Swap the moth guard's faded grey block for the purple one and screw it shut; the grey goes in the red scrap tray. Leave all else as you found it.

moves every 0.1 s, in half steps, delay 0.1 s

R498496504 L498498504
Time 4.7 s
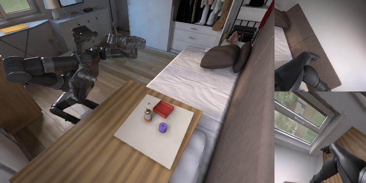C543 R434600372568499426429524434096t515488623i521606624m504606625r487607622l472604602e357583387 L491585456532485407405495468096t515512623i521394624m504394625r487393622l472396602e480646541

R495492503e496492505 L495490503e498508485
R493478504499500498500e490476511 L493476504499500498500e489520460
R492462505e489454516 L490460504e478522443
R493450504e488440519 L490450504e469512439
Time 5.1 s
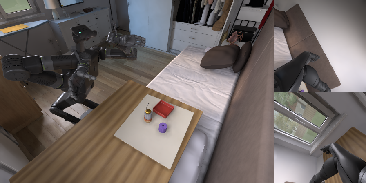C543 R433596373568498427429524434096t515488623i521606624m504606625r487607622l472604602e355578389 L490581456532484407405495468096t515512623i521394624m504394625r487393622l472396602e477648534

R495442503e488436522 L493442504499500498500e463498438
R497448502500500500500e492440517 L498448504e465492451
R499452503e495442515 L501452502e466486460
R501454502e497442511 L501456502e467482466
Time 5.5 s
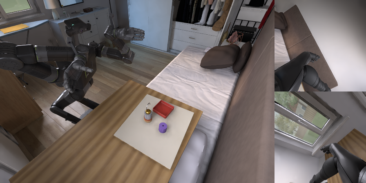C543 R432585373568498426429525434096t515488623i521606624m504606625r487607622l472604602e353565393 L489570456532484407405496469096t515512623i521394624m504394625r487393622l472396602e470646524

R499456503e499444510 L501458502e467480471
R499458503e501444509 L502460503e469480473
R502458503e501446509 L502458503e467478471
R502458503e503450505 L501460502e465478467
